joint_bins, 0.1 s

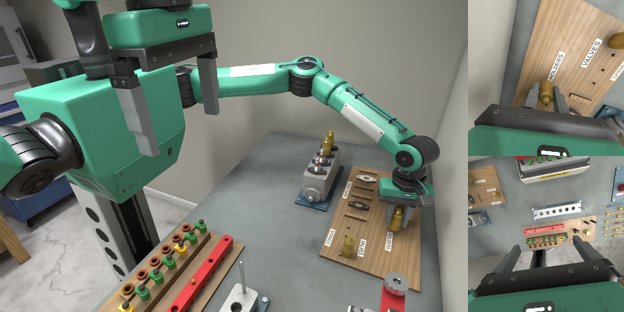R joints 144 40 -110 104 133 -97 59, 465 -188 474, 0 0 -100, 0 -100 0, 110. L joints 93 25 -116 60 105 -70 -49, 752 238 49, 0 1 -100, -99 -16 0, 28. Torso joints 629. Base. Camera 674 -411 592, -47 73 -50, 87 49 -9

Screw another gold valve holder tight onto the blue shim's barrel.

128 128 128 128 128 128 128 255 133 134 126 139 127 128 162 46 128 128 128 128
